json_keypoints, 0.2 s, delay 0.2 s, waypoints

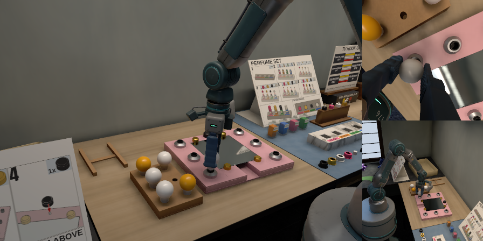R 446 158 80, 0 1 -100, 78 -63 -1, 41. Base. Camera -195 572 514, 83 -40 -39, -42 -91 4
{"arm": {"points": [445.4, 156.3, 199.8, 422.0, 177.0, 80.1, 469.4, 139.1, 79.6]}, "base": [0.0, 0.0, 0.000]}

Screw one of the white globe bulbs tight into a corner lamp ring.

{"arm": {"points": [445.3, 154.6, 200.0, 418.1, 180.9, 80.3, 471.0, 129.5, 79.8]}, "base": [-0.6, -0.2, 0.000]}
